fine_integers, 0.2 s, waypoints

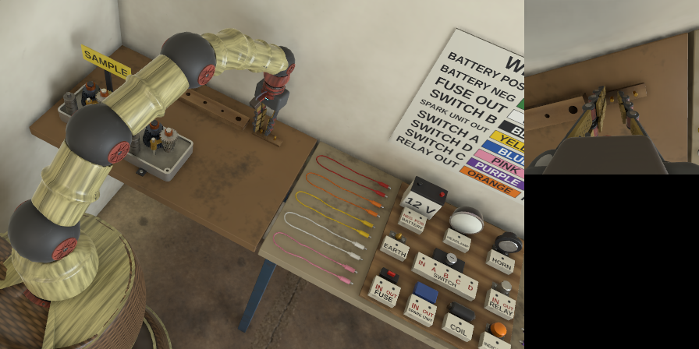R 758 -127 32, 0 0 -100, -14 -99 0, 24. Base. Camera -192 -467 1169, 56 18 -81, 50 -85 16
75763,-12735,3192,31323,-2148,-53,2425,0,0,0

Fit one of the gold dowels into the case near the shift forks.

75756,-12742,3082,31320,-2148,-35,29,35,1,-2
